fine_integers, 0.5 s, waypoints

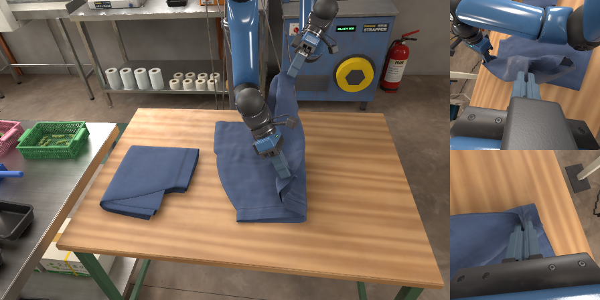R 478 -523 126, 58 -4 -82, 37 -88 30, 4. L 317 -261 266, -4 -72 -69, -56 59 -58, 5. Base. Camera 813 -1065 786, -54 51 -67, 74 67 -8
47795,-52326,12595,27454,6751,8590,433,31666,-26051,26628,7681,-25580,10732,459,0,0,0

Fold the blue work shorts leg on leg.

47788,-52327,12618,27432,6724,8574,154,31653,-26040,26654,7675,-25568,10763,186,-7450,-5051,19
